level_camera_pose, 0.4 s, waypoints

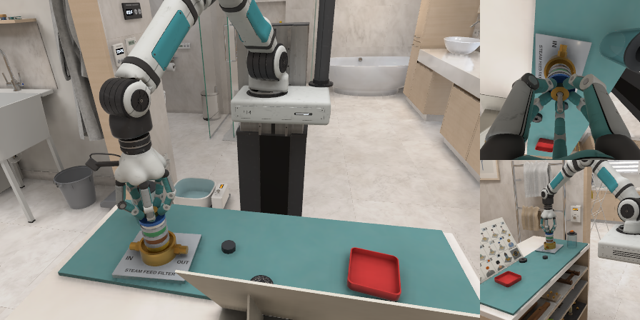R -216 401 556, 0 100 1, 81 -1 59, 29, tips 0 -22 146, 21 -7 146, 13 19 147, -13 18 147, -22 -7 146. Base. Camera 553, -2 46 89, 100 4 0
R446600389500600501581499559029t500500500i500500500m500500500r500500500l500500500 B500500500

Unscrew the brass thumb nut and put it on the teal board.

R446600389500600501590499543039t500495500i505498500m504504499r497505500l494498500
